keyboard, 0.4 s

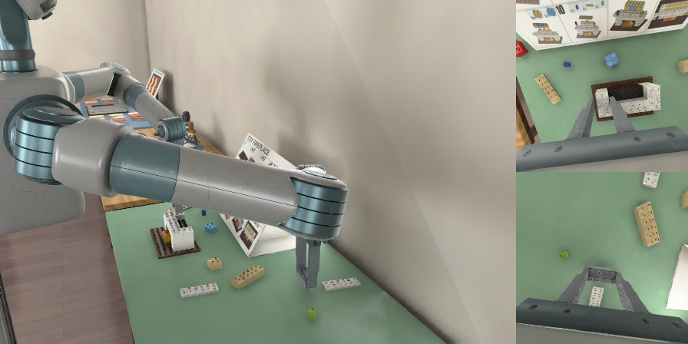R 122 625 966, 0 100 0, -29 0 96, 62. L -265 587 1307, 0 100 0, 35 0 -94, 37. Base. Camera 675, 0 34 94, 100 0 0

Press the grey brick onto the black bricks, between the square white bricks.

R> a64 r19 w50 q1 x10 L> a66 r7 w31
